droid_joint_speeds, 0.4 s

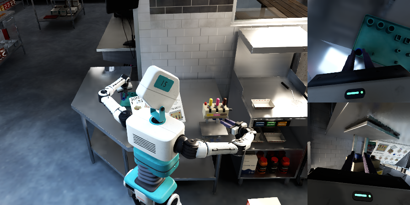R joints 74 41 -96 46 2 62 72, 658 -184 102, 34 92 -18, -94 35 0, 35. L joints 104 77 -107 68 76 -76 56, 474 693 94, 17 33 -93, 89 -46 0, 29. Torso joints 380. Base. Camera -924 -775 1397, 64 52 -56, 61 -79 -4

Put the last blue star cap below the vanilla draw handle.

[-0.04, 0.61, 0.03, 0.90, -0.01, -0.38, -0.07, 0.68, 0.37, 0.10, 0.05, 0.63, -0.04, -0.43, 0.04, 1.00, 0.001, 0.000, 0.000, 0.000]
